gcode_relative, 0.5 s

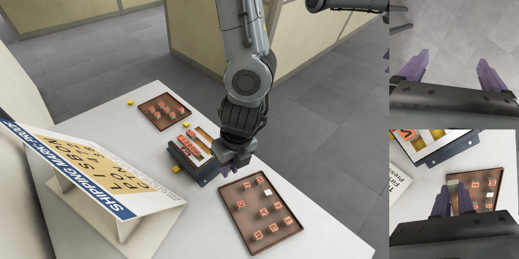R 198 -645 106, 0 -1 -100, 57 82 -1, 19. L 532 -58 217, 0 0 -100, 0 100 0, 94. Camera 257 -915 561, -34 57 -74, 87 50 -2

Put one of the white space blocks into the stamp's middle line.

T1 G91 G1 X-112.6 Y54.8 Z8.2 A-0.3 B0.0 C12.6 S8.9
T2 G91 G1 X0.0 Y-0.1 Z0.0
